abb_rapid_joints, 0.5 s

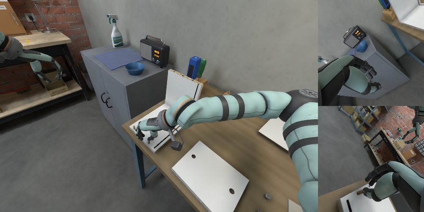R joints 83 65 -72 129 78 -53 46, 429 -54 47, 8 9 -99, 49 86 11, 13, tips 11 28 103, 20 53 105, 5 53 105. L joints 91 55 -47 55 125 -94 -2, 666 254 188, 0 0 -100, -66 75 0, 18, tips 13 -24 105, 20 -55 105, 6 -55 105. Torso joints 196. Base. Head -14 32. Camera 172 -23 443, 71 -20 -67, -24 -97 4
T_ROB_R: MoveAbsJ [82.8,65.1,-71.7,129.4,78.0,-53.5,45.8], vmax, fine, tool0;
T_ROB_R: g_MoveTo 12.6;
T_ROB_R: Set_thumb [11.4,27.9,102.8];
T_ROB_R: Set_index [19.8,53.2,105.2];
T_ROB_R: Set_middle [4.8,53.0,105.1];
T_ROB_L: MoveAbsJ [91.1,55.3,-47.4,54.6,125.3,-94.1,-1.9], vmax, fine, tool0;
T_ROB_L: g_MoveTo 17.8;
T_ROB_L: Set_thumb [12.6,-24.1,104.6];
T_ROB_L: Set_index [19.7,-54.6,105.4];
T_ROB_L: Set_middle [5.5,-54.5,105.0];
Set_torso [196.4];
Set_base [0.0,0.0,0.0];
Set_head [-14.0,32.3];

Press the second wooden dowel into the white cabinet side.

T_ROB_R: MoveAbsJ [85.4,66.5,-70.5,130.7,81.5,-54.3,46.2], vmax, fine, tool0;
T_ROB_R: g_MoveTo 22.7;
T_ROB_R: Set_thumb [16.6,17.7,106.9];
T_ROB_R: Set_index [19.8,53.3,105.2];
T_ROB_R: Set_middle [4.8,52.7,104.7];
T_ROB_L: MoveAbsJ [91.1,56.2,-47.3,56.2,125.5,-94.1,-1.0], vmax, fine, tool0;
T_ROB_L: g_MoveTo 17.7;
T_ROB_L: Set_thumb [12.9,-24.3,104.1];
T_ROB_L: Set_index [19.8,-53.8,104.9];
T_ROB_L: Set_middle [5.5,-54.7,105.1];
Set_base [0.2,0.1,0.0];
